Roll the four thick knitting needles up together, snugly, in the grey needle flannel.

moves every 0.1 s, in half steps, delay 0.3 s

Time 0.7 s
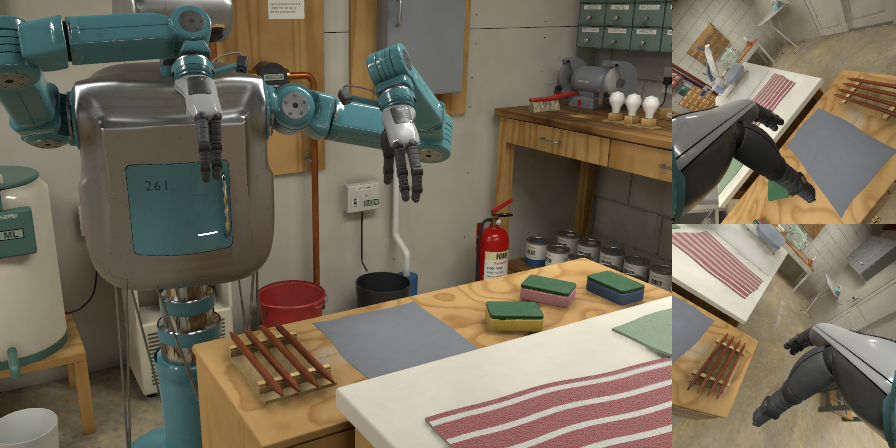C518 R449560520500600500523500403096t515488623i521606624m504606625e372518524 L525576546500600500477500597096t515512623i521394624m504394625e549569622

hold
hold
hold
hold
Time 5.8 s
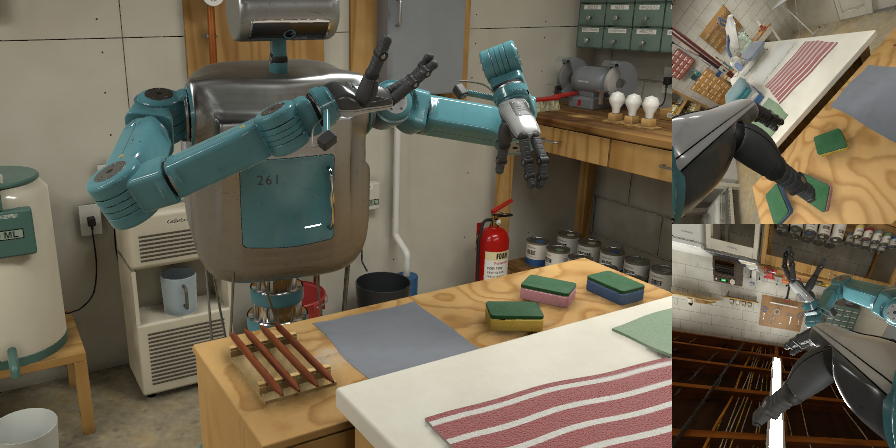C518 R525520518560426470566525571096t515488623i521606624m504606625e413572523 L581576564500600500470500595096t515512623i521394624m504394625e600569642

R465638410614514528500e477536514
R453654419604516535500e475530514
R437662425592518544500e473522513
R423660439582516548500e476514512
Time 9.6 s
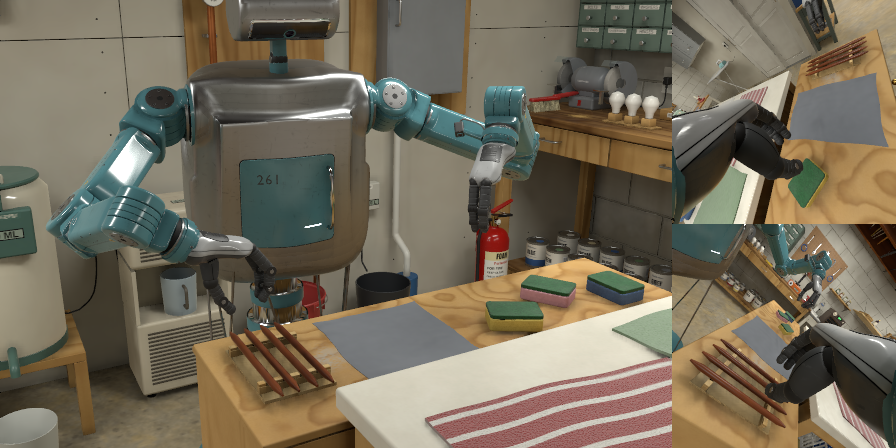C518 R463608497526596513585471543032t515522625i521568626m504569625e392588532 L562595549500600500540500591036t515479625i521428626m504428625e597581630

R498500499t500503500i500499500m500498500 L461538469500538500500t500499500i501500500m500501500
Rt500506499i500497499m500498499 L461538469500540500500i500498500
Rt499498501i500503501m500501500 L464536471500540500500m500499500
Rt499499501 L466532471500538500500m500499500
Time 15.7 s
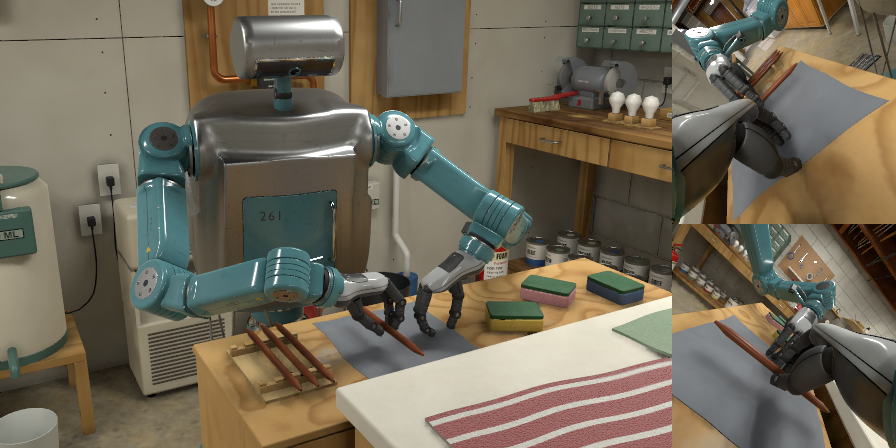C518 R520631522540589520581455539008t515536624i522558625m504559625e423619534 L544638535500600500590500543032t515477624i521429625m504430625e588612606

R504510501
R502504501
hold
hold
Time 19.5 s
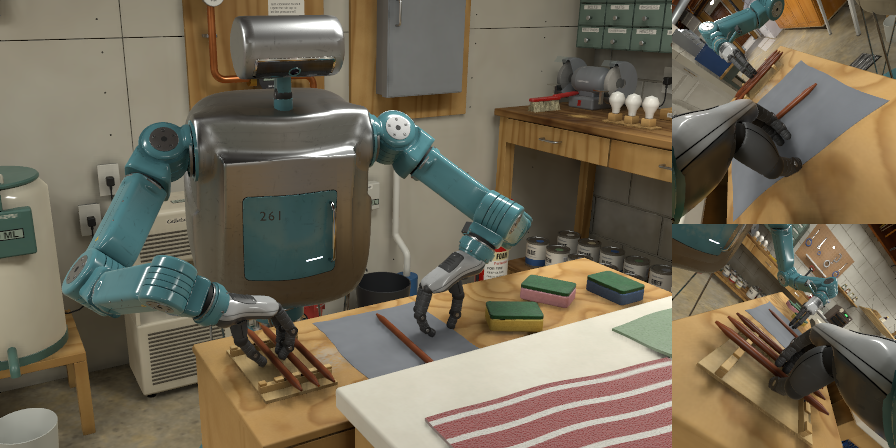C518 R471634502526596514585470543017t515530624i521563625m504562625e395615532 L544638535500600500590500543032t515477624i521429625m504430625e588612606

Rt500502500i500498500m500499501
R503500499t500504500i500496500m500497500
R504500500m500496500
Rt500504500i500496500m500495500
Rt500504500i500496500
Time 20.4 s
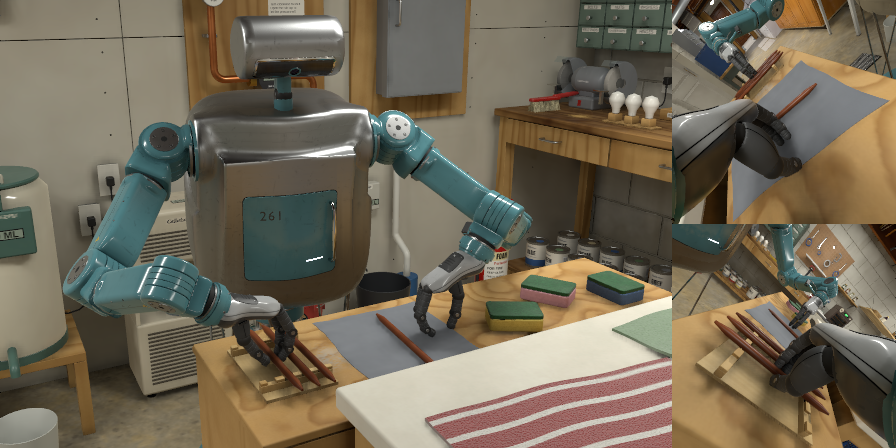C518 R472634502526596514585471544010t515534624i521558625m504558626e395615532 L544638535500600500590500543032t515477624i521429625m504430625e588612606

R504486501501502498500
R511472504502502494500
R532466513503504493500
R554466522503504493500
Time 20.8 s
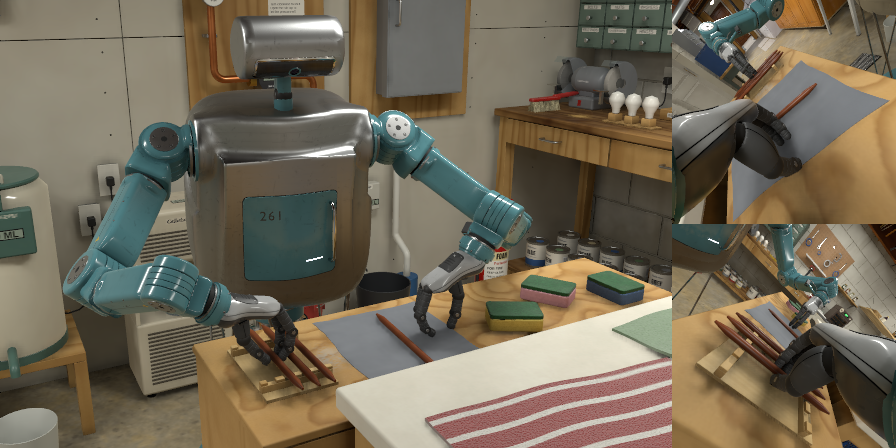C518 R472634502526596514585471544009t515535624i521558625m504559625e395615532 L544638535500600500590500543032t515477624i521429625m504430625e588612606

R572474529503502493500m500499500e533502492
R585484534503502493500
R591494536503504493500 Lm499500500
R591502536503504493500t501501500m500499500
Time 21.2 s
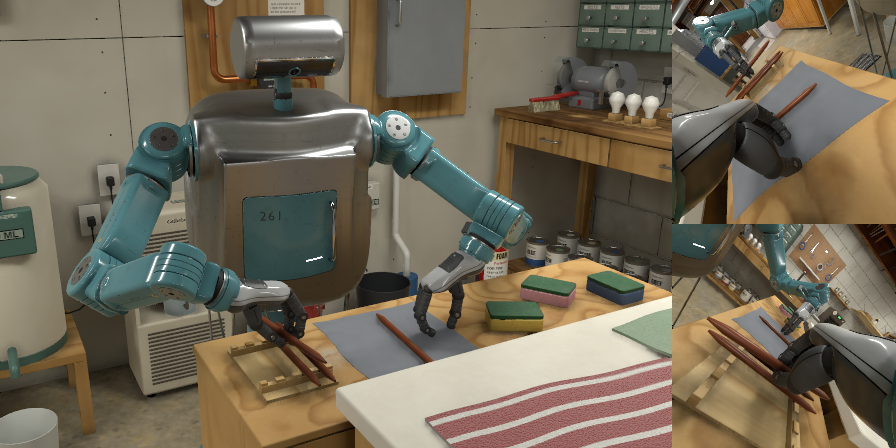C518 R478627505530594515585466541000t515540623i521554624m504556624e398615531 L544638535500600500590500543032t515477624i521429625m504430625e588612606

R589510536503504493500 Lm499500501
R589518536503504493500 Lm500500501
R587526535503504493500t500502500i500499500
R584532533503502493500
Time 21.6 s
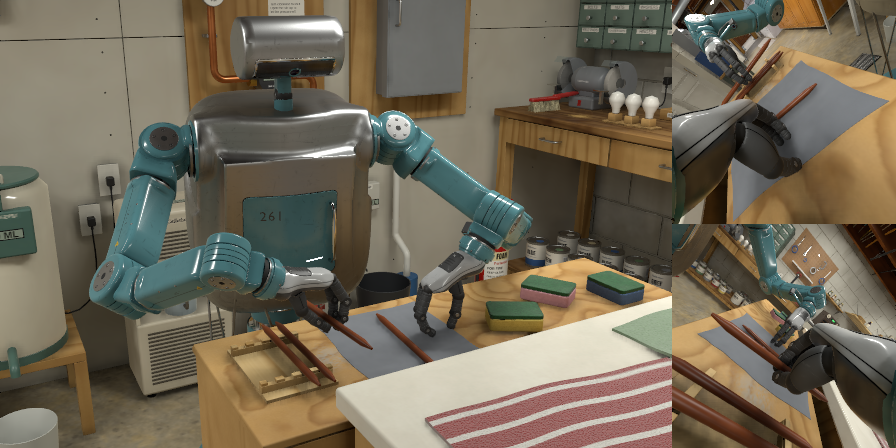C518 R497625513535592517584461539000t515541623i521554624m504556624e408617531 L544638535500600500590500543032t515477624i521429625m504430625e588612606

R569534528503502493500t500501500 Lt500499500
R549534522503504493500m500499500 Lm500499500
R527530513t500499500m500500501
R513522505i500501500 L500506500500500500500
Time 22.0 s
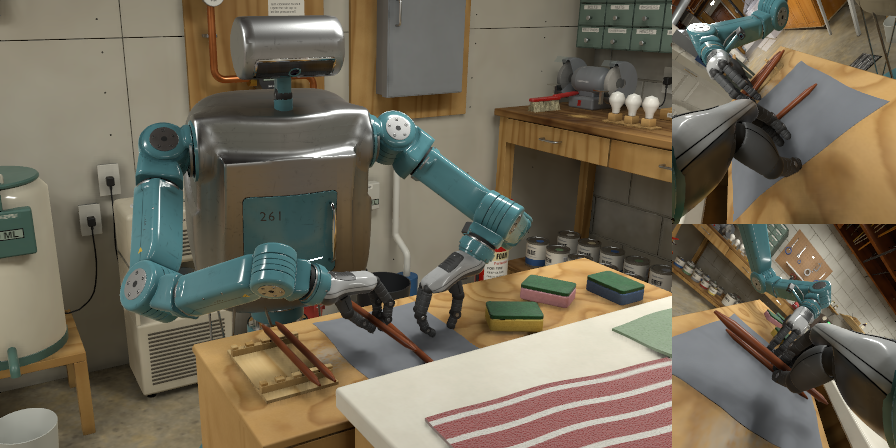C518 R515630520540590518583456536000t516542623i521554625m504555624e420620534 L544637535500600500591500542032t515477624i521429625m504430626e588612606

R504510500t500498500m500501500 Lm501499500
Rt500498501
hold
R500500500t500501500
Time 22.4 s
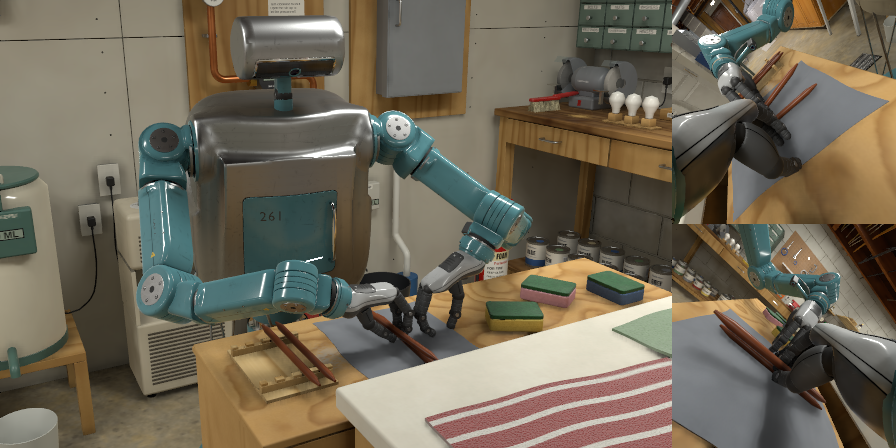C518 R523636523543588519582453534000t515541623i521554625m504555625e425623537 L544638535500600500591500543032t515477624i521429625m504430625e588612606

Ri500499500m500499500
R499502497t500501500
R497500497
R495500496t500499500 Lt500500501
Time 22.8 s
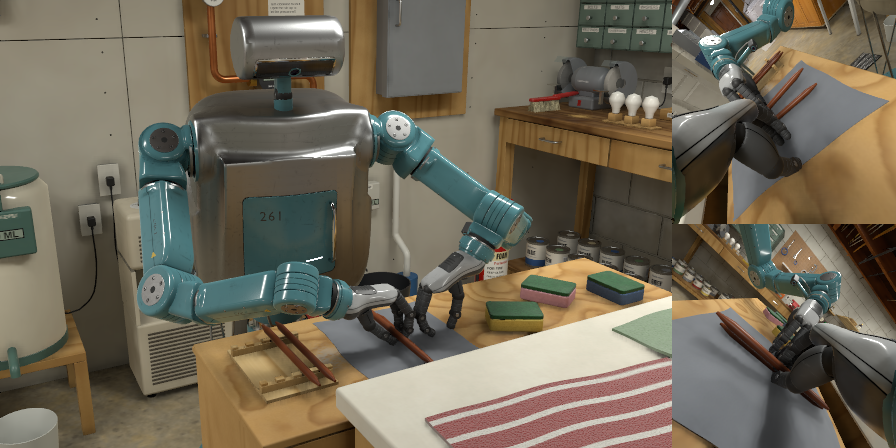C518 R523637523543588519582453534002t515539624i521555625m504556625e425623537 L544638535500600500590500543032t515477624i521429625m505430625e588612606

R494500498 Lm499499501
hold
Ri500501500 Lm499500500
hold
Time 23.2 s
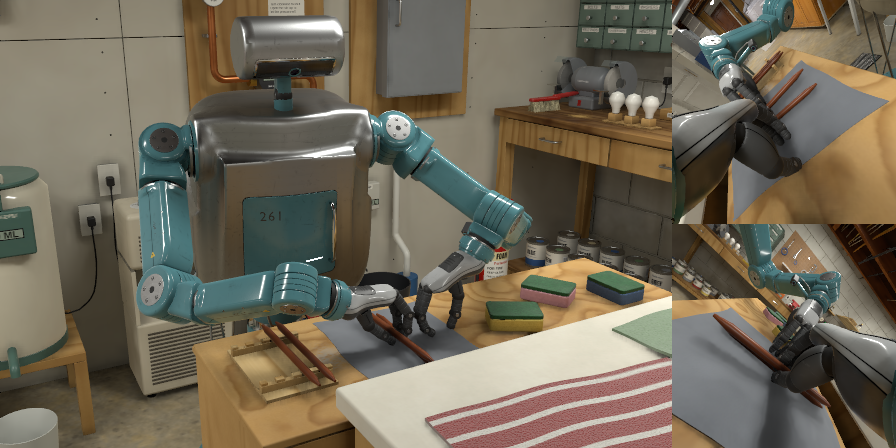C518 R522637523543588519582453534000t515539624i521554625m504555625e424623537 L544638535500600500590500543032t515477624i521429625m505429625e588612606

hold
R501500498t500499500m500501500 Lt500500499m501500500
Rt500496501i500504501m500504501
Rt500493501i500507501m500507501
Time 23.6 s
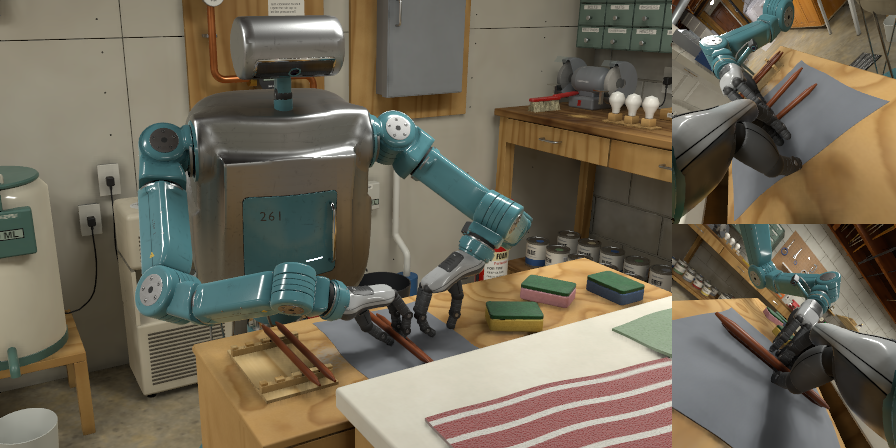C518 R522637523543588519582453534001t515539624i521555625m504555625e424623537 L544637535501600500590500543032t515476625i521429625m504429626e588612606

Rt500492500i500507500m500507500
R500500500t500492501
Rt500492501
Rt500493501
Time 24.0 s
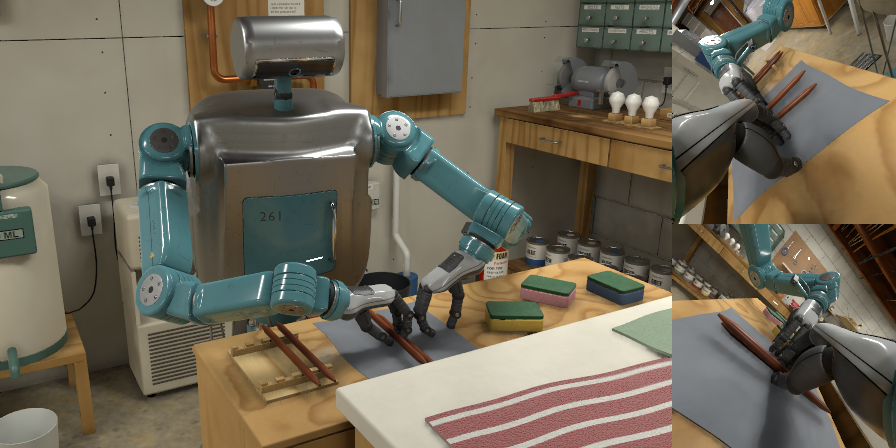C518 R522636523543588519582453534007t515537624i521559626m504558626e424623537 L544638535500600500590500543032t515477624i521429625m504430625e588612606

Rt500493501 Lt500498500m500501500
Rt500493501 Lt500494499i500502500m500502499
R500502500t500493501
R500500500t500492501 Li500502500
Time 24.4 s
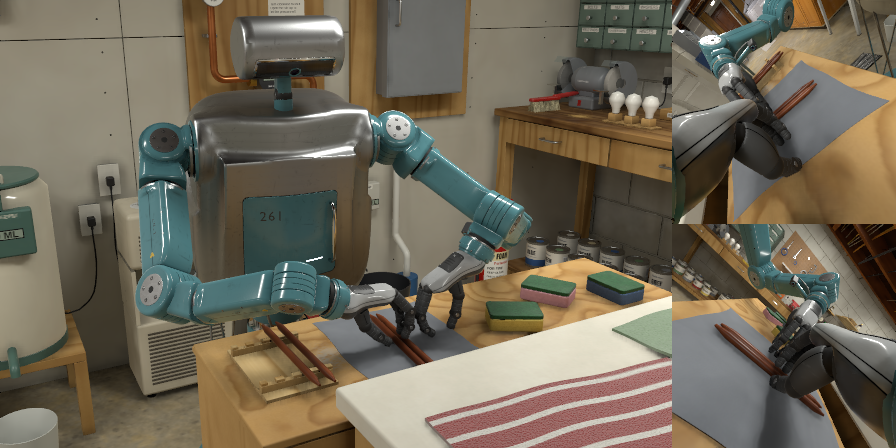C518 R522636523543588519582453534015t515533624i521563625m504563625e424623537 L544638535500600500590500543032t515477624i521429625m504430625e588612606

Lt500499500m500501500
R495490496499498502500t499494501
R486476492498498506500t499494502 Lt500502501
R467462485494496509500t500499501 Li500500501
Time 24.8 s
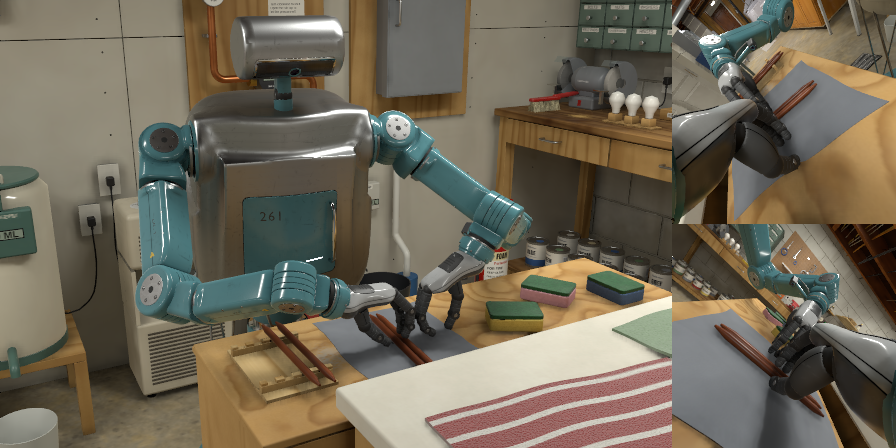C518 R522636523543588519582453534017t515531624i521563625m504563625e424623537 L544638535500600500591500543026t515472623i521430625m504431624e588612606

R444456478496496509500t500504500
R424460470496496509500t500505499
R411468464496494509500t500504499 Li500501500m500501501
R405476462496494509500
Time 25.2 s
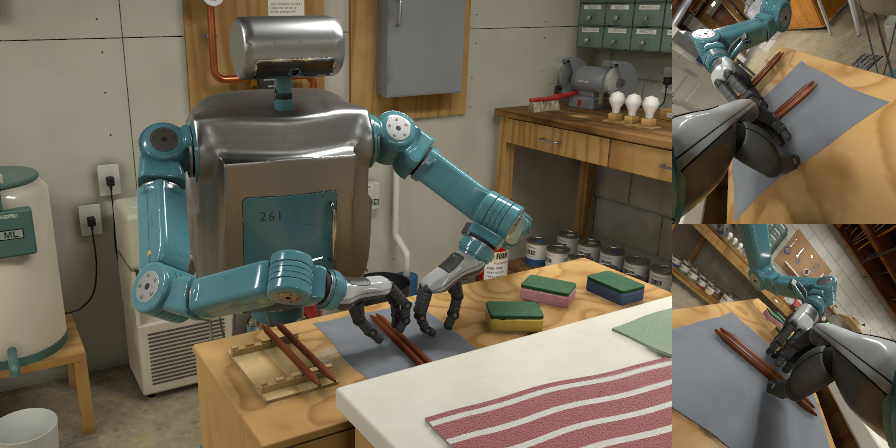C518 R519631521540590517583457536023t515525625i521563625m504563625e422621534 L544638535500600499591500543026t515472624i521431625m504432625e588612606

R403482461496496509500
R403490461496496511500
R404496459496494511500
R415506464497496507500
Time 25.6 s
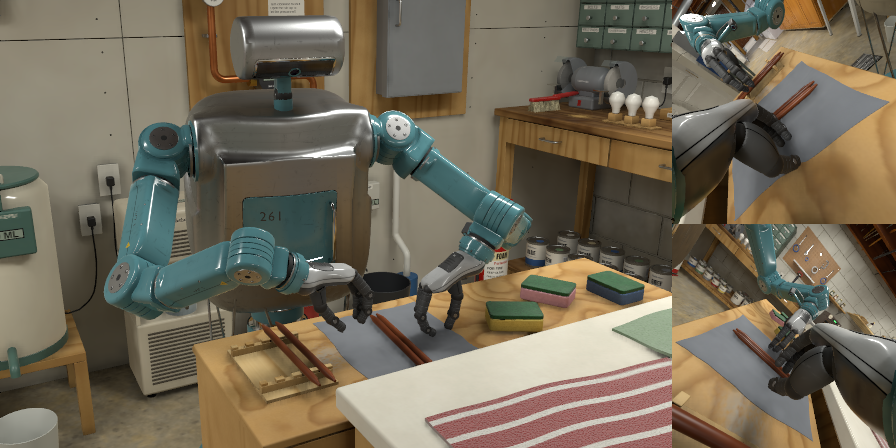C518 R500624514533593516584463540018t515530624i521563625m504563625e412616530 L544637535500600499591501542026t515473624i521431626m504432625e588612606

R437518475500498504500
R462520487
R485512494
hold
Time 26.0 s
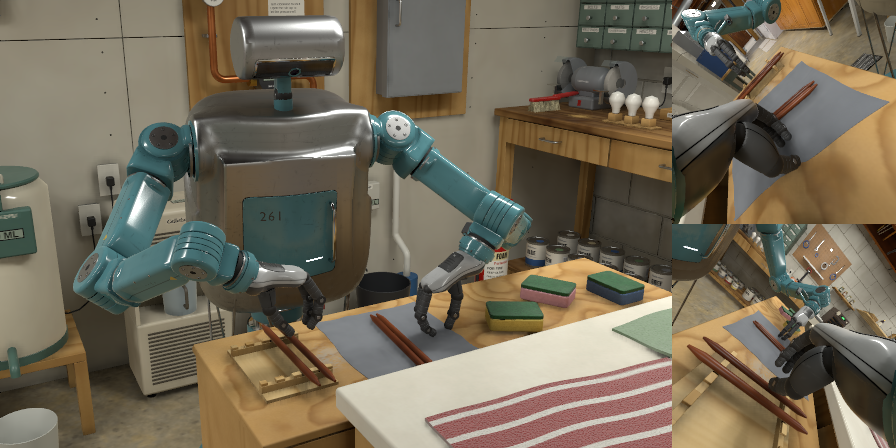C518 R480623506527595513585470543018t515530624i521563625m504563625e400612529 L544637535500600499591501543026t515473624i521431626m504433625e588612606

hold
R500500500
R504510501
R511528504497500501500
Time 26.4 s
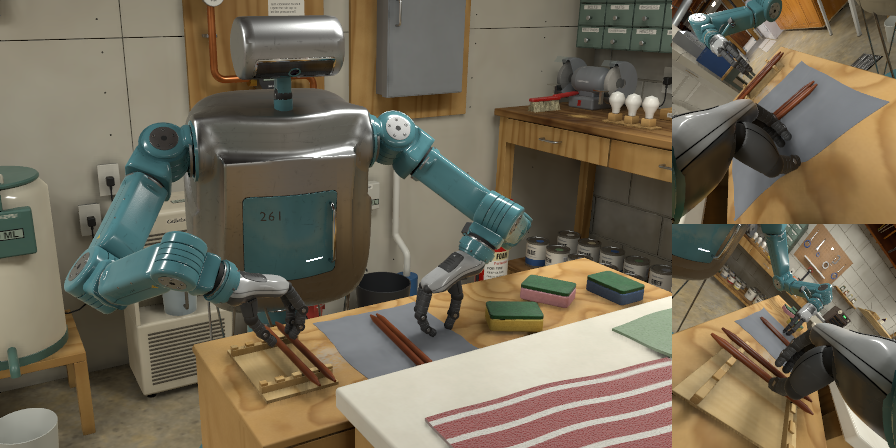C518 R475626504526596514585470543018t515530624i521563625m504563625e397613530 L544637535500600499591501543026t515473624i521431626m504433625e588612606

R517538507
R513534505
R507522503
hold
hold
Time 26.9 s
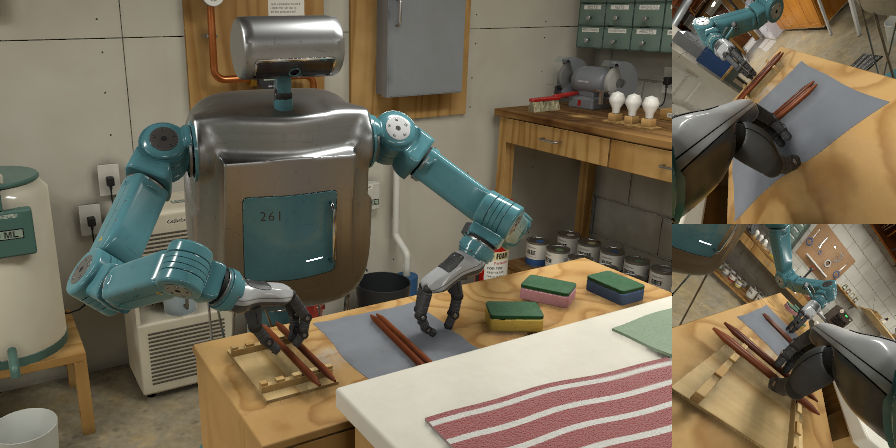C518 R477631505525596513585471544018t515530624i521563625m504563625e398614531 L544637535500600499591501543026t515473624i521431626m504433625e588612606

hold
R503502499t500504500i500496500m500496500
hold
R502500501t500504500i500496500m500496500
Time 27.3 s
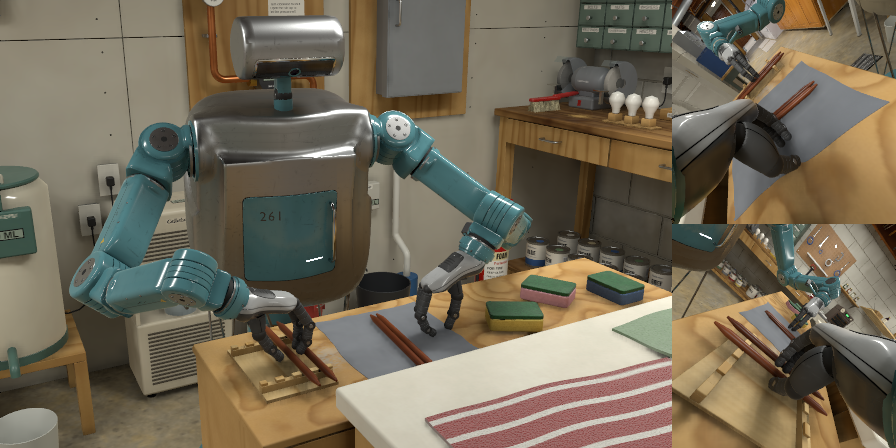C518 R478633506525596513585471544018t515530624i521563625m504563625e398616531 L544637535500600499591501542026t515473624i521431626m504433625e588612606

Rt501500500i500499500m500501500
Rt500503499i500499500m500500499
Rt501505498i500498499
Rm500499500
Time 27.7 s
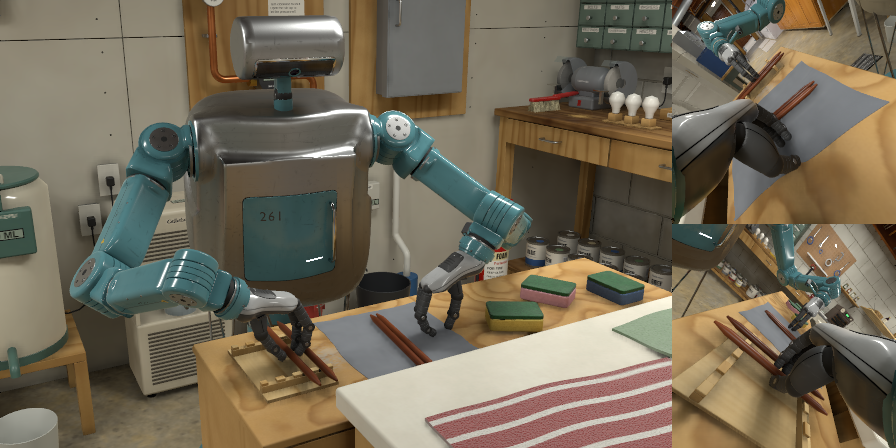C518 R478634506525596513585471544011t515533624i521559625m504559625e398616531 L544637535500600499591501542026t515473624i521431626m504433625e588612606

R502498501t500505499i499497499m500498500
R504486501501500496500
R512472503503502493500
R530464510504504491500
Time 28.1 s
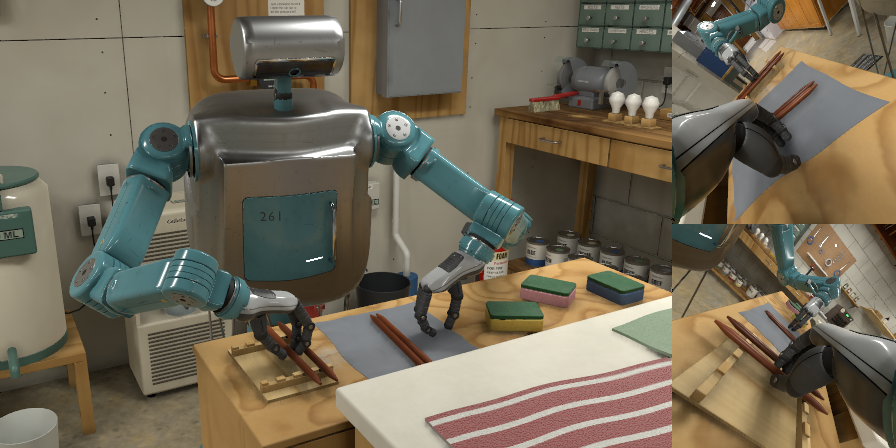C518 R478634506525596513585471544009t515535623i521559625m504559625e398616531 L544637535500600499591501542026t515473624i521431626m504433625e588612606

R552462521503506493500i500496499
R572474529503506493500
R586488532506504491500
R592502535506504491500
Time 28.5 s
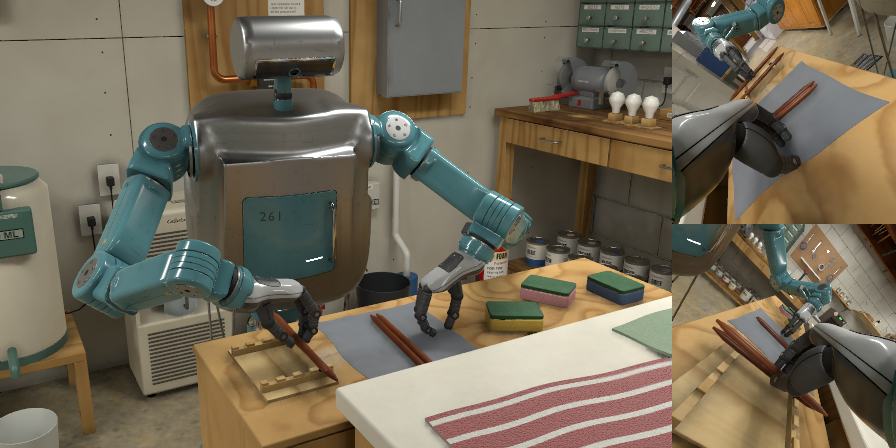C518 R483628507530594514585466542009t515535624i521559625m504559625e399616531 L544637535500600499591500542026t515473624i521431626m504433625e588612606

R589514536503506493500
R587524535501506492500
R584532533504504491500
R567540527504504491500
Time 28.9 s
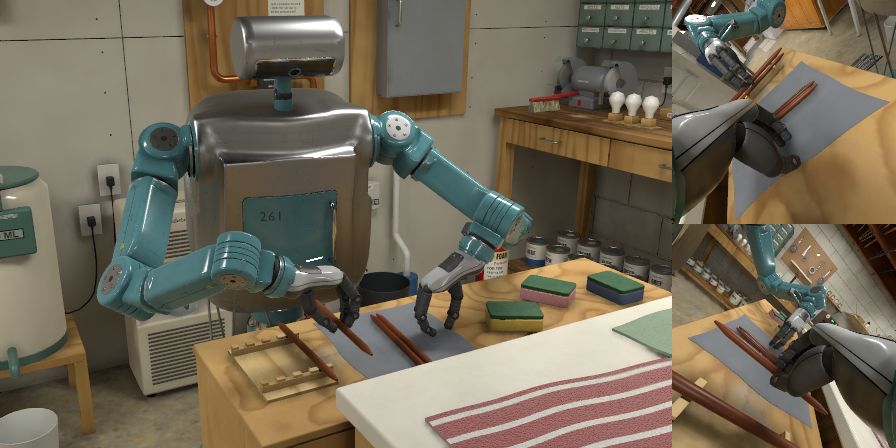C518 R501626514536592516584461538009t515535624i521558625m504559625e410617531 L544637535500600499591500542026t515473624i521431626m504433625e588612606

R546540519503506493500
R528532511502504494500
R515522506
hold
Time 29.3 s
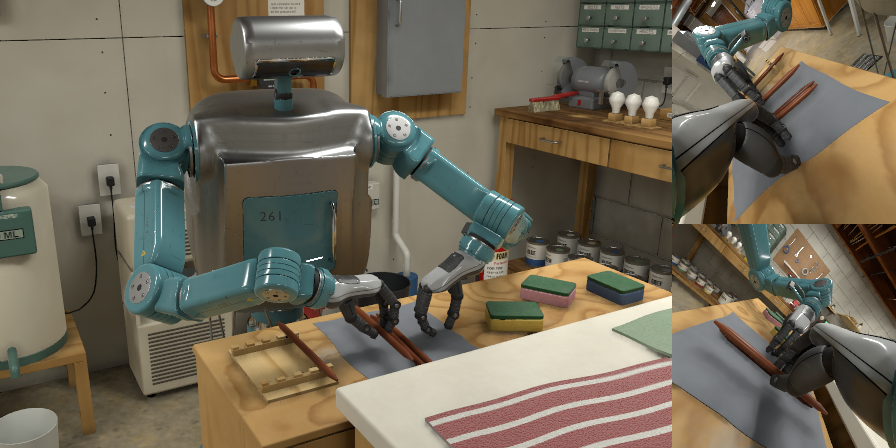C518 R517633521542589517583455534009t515535624i521558625m504559625e420622535 L544637535500600499591501542026t515473624i521431626m504433625e588612606

R500504500
hold
hold
hold
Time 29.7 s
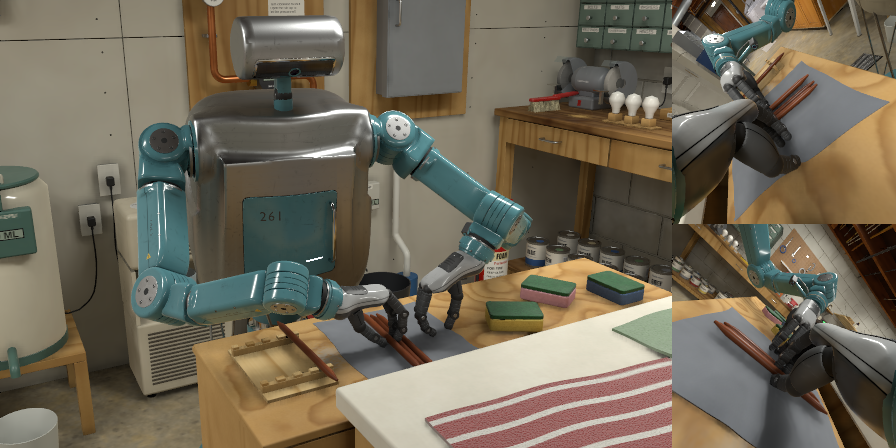C518 R520636522543588517582453532009t515535624i521558625m504559625e422624538 L544637535500600499591500542026t515473624i521431626m504433625e588612606

hold
R501502498
hold
hold
hold
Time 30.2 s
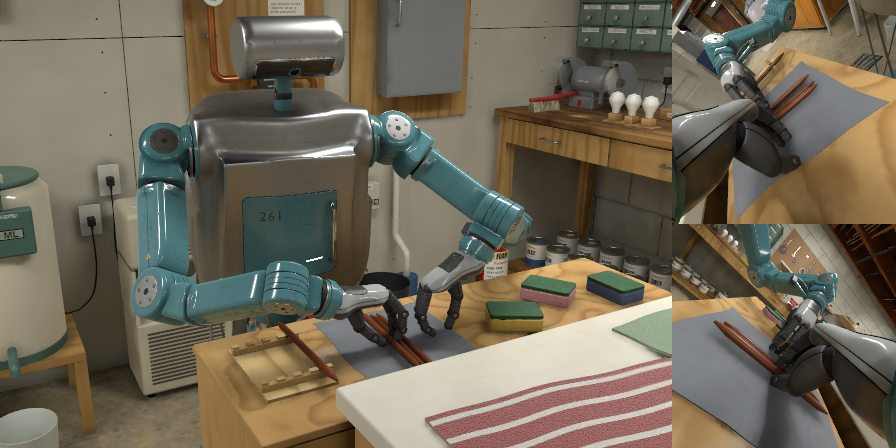C518 R519636522544588517582453532009t515535624i521558625m504559625e422624538 L544637535500600499591501542026t515473624i521431626m504433625e588612606

Ri500497499
R502500501t500501500i500501500m500501500
R504498501t500497500i500504500m500504500
R504494501t500495500i500504500
R496482499499498504500i500504500m500503500
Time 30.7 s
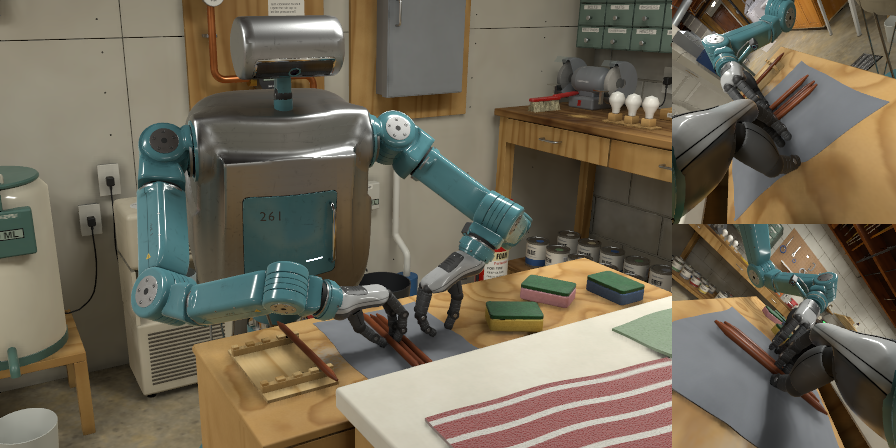C518 R519636522543588517582453532009t515535624i521558625m504559625e422624538 L544637535500600499591501543026t515473624i521431626m504433625e588612606

R485470494497496507500i500502500e493476475
R465460484496494509500
R447458477496494511500
R431462472496494509500
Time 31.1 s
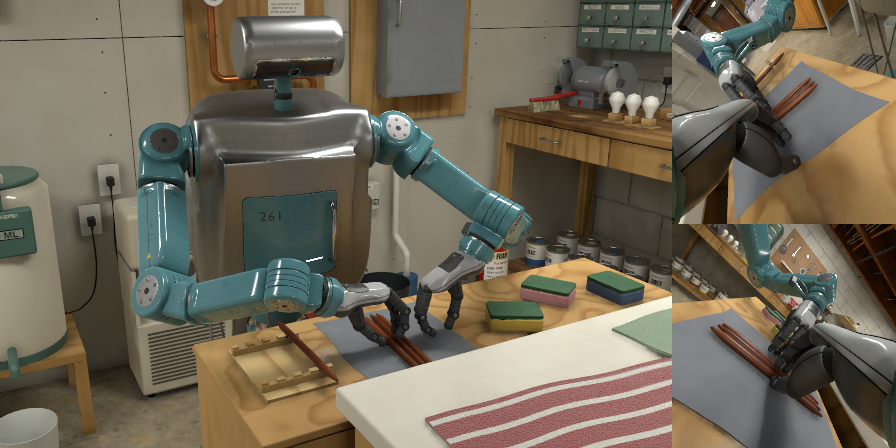C518 R519635522543589517583454533017t515531624i521563625m504563625e422624537 L544637535500600499591501542026t515473624i521431626m504433625e588612606

R424470469496494509500
R420476468496494509500
R420482468496494511500
R418492467496494511500
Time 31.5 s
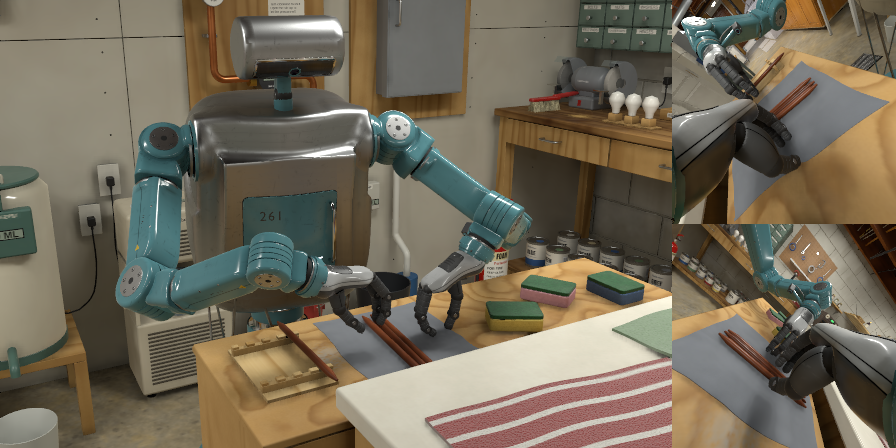C518 R509626518536592515584461538018t515530624i521563625m504563625e416618531 L544637535500600499591501542026t515473624i521431626m504433625e588612606

R422500469496494509500
R438512477
R458520485
R480516492
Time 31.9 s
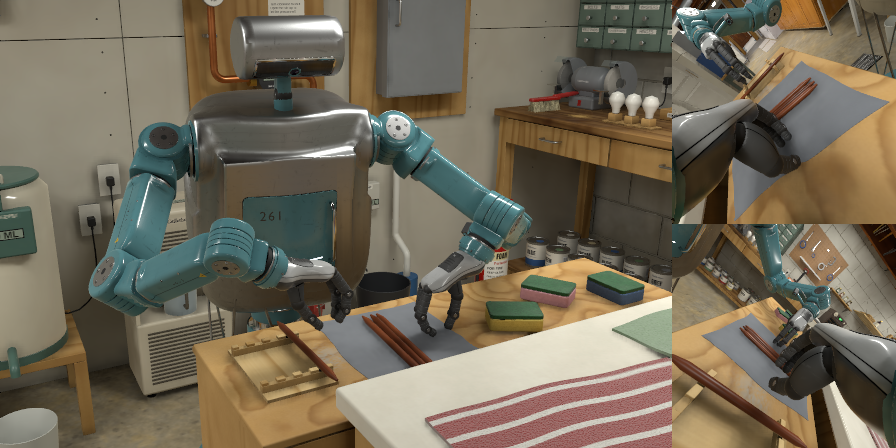C518 R491623511528595513585469543018t515530624i521563625m504563625e406613528 L544637535500600499591501542026t515473624i521431626m504433625e588612606

hold
R500500500499500502500
R500500500
R502502501
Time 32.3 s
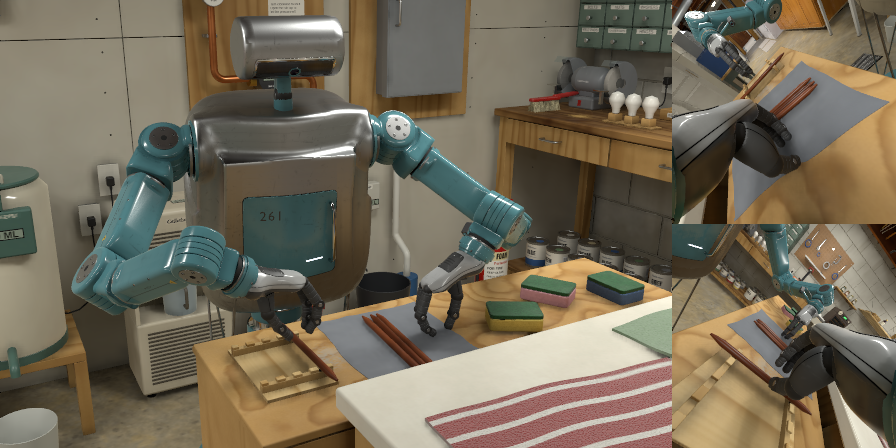C518 R482625507526596513585470544018t515530624i521563625m504563625e400613529 L544637535500600499591501543026t515473624i521431626m504433625e588612606

R508514501
R513524505
R513530505
R511530504
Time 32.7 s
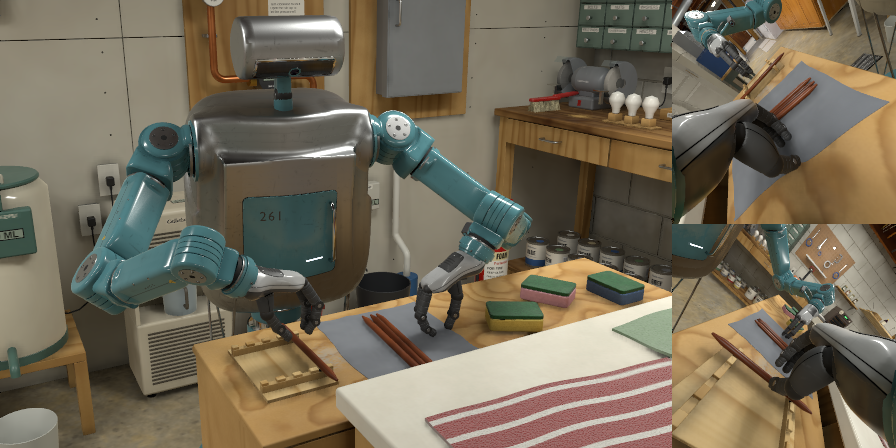C518 R481626507526596513585471544018t515530624i521563625m504563625e400613529 L544637535500600499591501542026t515473624i521431626m504433625e588612606

R507526503
R506520502
hold
hold
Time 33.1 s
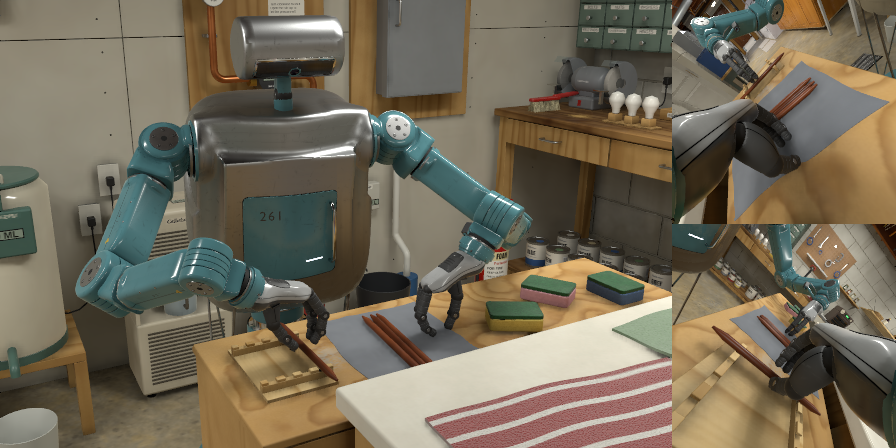C518 R484631508526596513585471544018t515530624i521563625m504563625e401615530 L544637535500600499591501542026t515473624i521431626m504433625e588612606

hold
Rt500504500i500496500m500496500
R502502501
Ri500496500m500496500
R502500501t500501500i500496500m500496500
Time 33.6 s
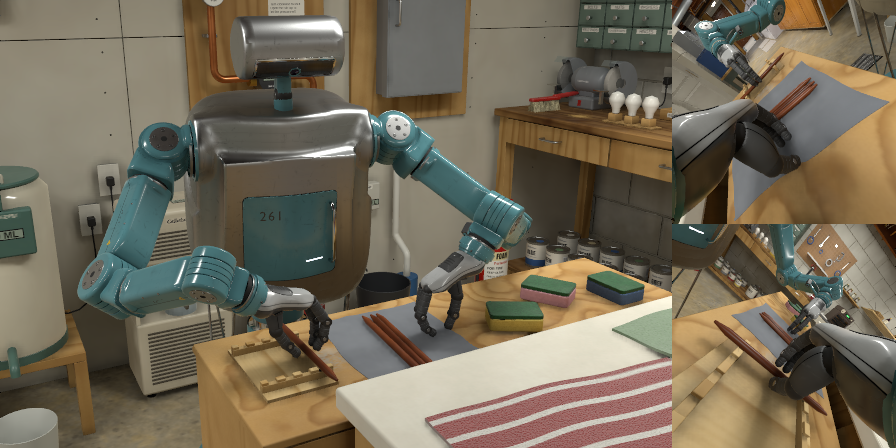C518 R485634509526596513585471544018t515530624i521563625m504563625e402616531 L544637535500600499591501542026t515473624i521431626m504433625e588612606

Rt500502500i500499500m500500499
Rt501505499i500498499
hold
R500498500t501506498i500496499m500498500
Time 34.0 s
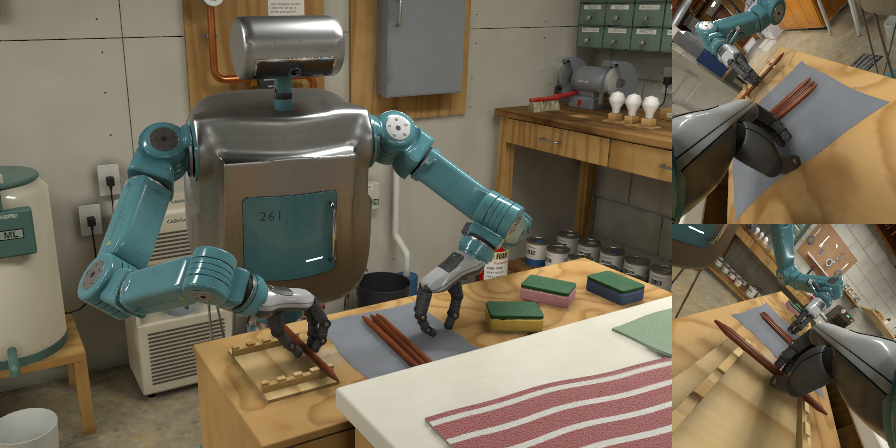C518 R485634509526596513585471544011t515533624i521559625m504559625e402616531 L544637535500600499591501542026t515473624i521431626m504433625e588612606

R504486501501502496500t500505499
R510470502503504493500
R529462509506504491500
R551460518506504490500m500498500
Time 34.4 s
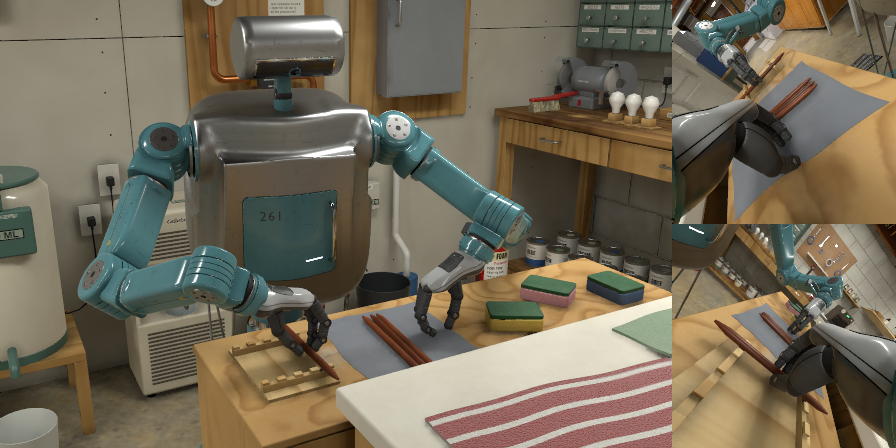C518 R485634509526596513585471544009t515535624i521559625m504560624e402616531 L544637535500600499591501542026t515473624i521431626m504433625e588612606

R576476526504504489500i500496499
R587498531504504491500
R591520532504506491500t500506499m500497499
R584534532504506489500
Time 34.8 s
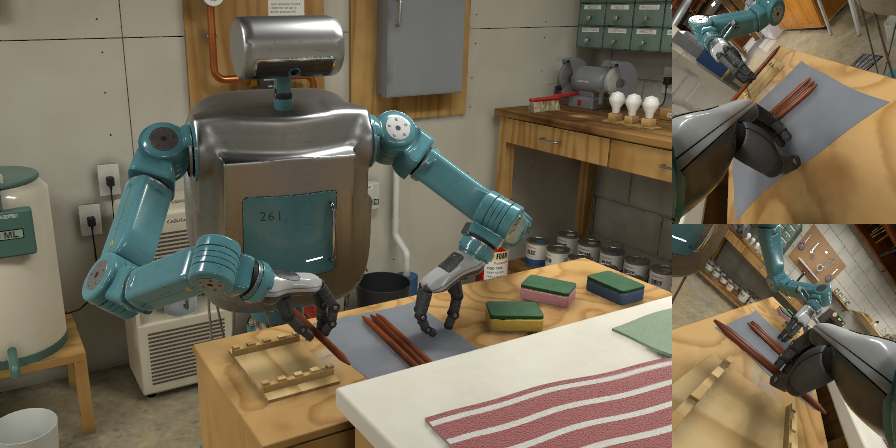C518 R491626511532594515584465541009t515535624i521558625m504559625e405616531 L544637535500600499591500542026t515473624i521431626m504433625e588612606

R568542525504504489500
R547544517504504491500
R526536510502504494500
R513524505
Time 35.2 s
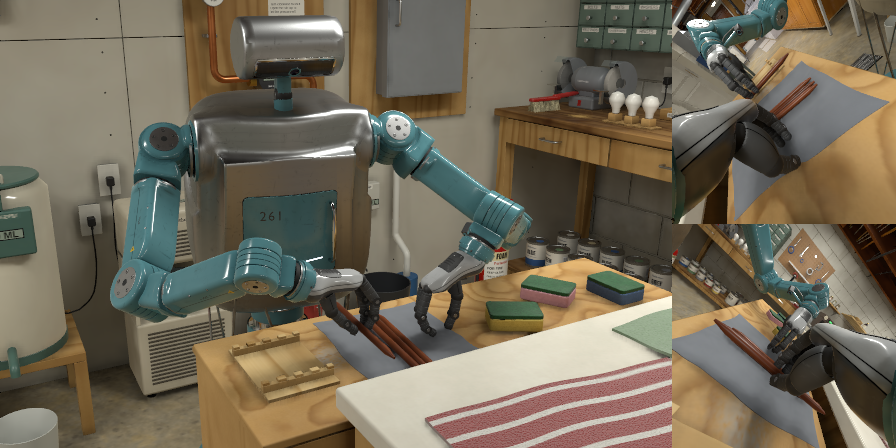C518 R509629518539591517583458537009t515535625i521558625m504558625e416620533 L544637535500600499591500542026t515473624i521431626m504433625e588612606

R504512501
Rt501507498i499495499m500497499
hold
hold
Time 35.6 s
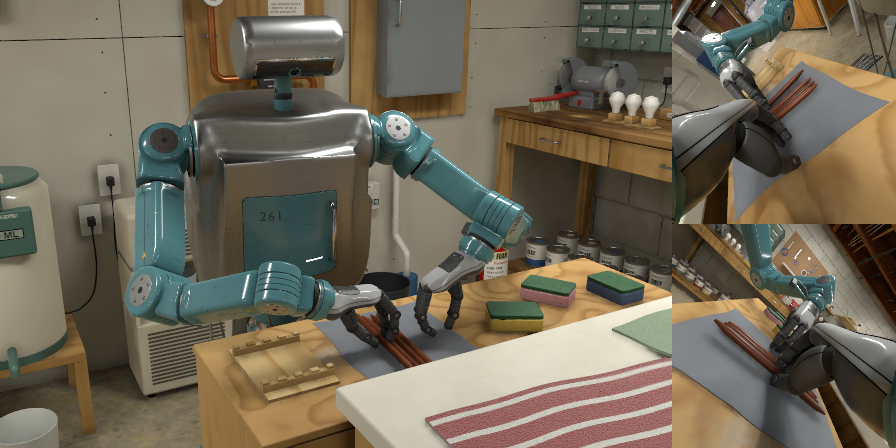C518 R516636520543589518582454534008t515535625i521558625m504558625e420624537 L544637535500600499591500542026t515473624i521431626m504433625e588612606

R502502501t501505498i500496498m501498499 L502492501
R504500501t500498499i500502499m500504500 L503476499500498500500
R506496502t500491500i500510500m500508500 L511460478500484500500m500501500
R504492501t500489500i500512500m500508499 L522452457500470500500t500503500i500498500m500497500
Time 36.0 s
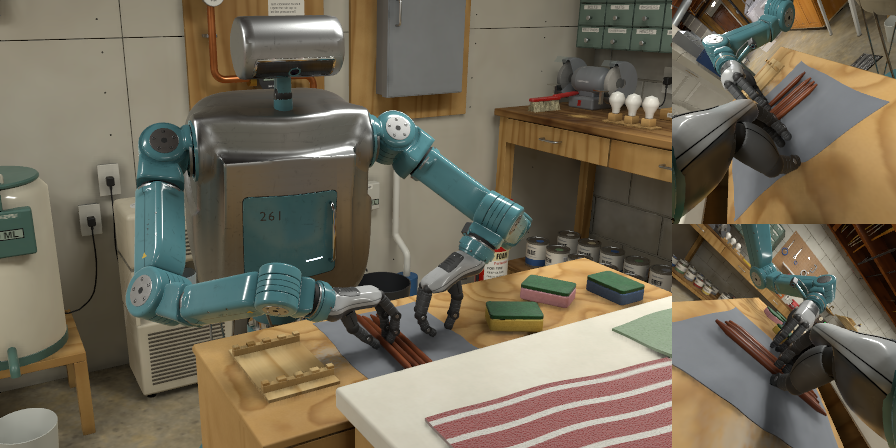C518 R516636520543589518582453534008t515535624i521558626m504558625e420624537 L544637535500600499591501542026t515473624i521431626m504433625e587612606

R502484501t500490501m500509500 L530456437500462500500
R500478500500502500500t500494500 L532464431500462500500t500503500
R499476502500512506500t500498500 L515480448500468500500
R496478505501524513500m500501500 L494492467500474500500
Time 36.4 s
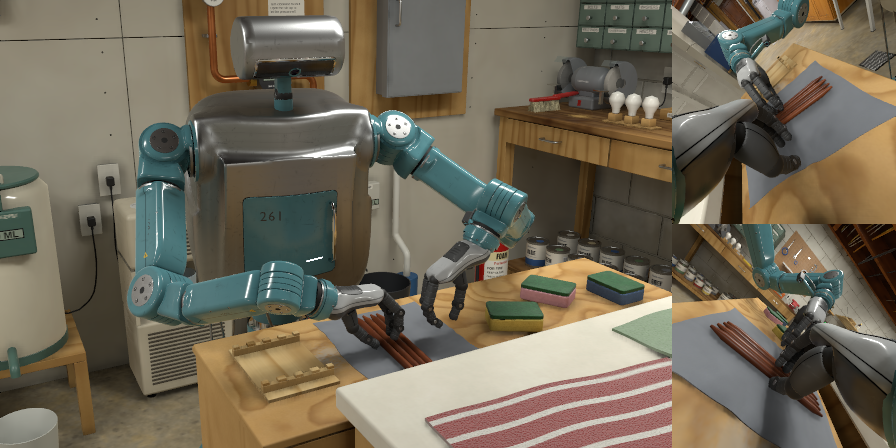C518 R517635521543589518582454534022t515529624i521566626m504565625e420624537 L546630531500600500585500552027t515474624i521431626m504433625e588610603

R489478511501530518500 L476500475498476499500
R482478519501530518500 L467500470498476499500
R477482525502530516500 L460502465498478499500
R471486529502530516500 L459502462500478500500
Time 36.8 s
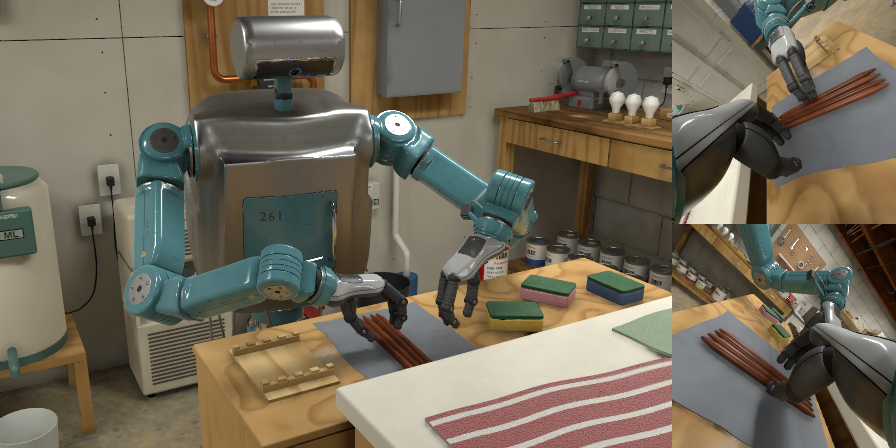C518 R517631521540591514587458527032t515523624i521571625m504571625e419623536 L549626520500600500571500571032t515477624i521430626m504430626e586608596

R468492530501530518500 L459504462500478500500
R468496530501530518500 L459506462500478500500
R470500531501532518500 L457508461498476499500
R468504530501532518500 L457508461498476499500
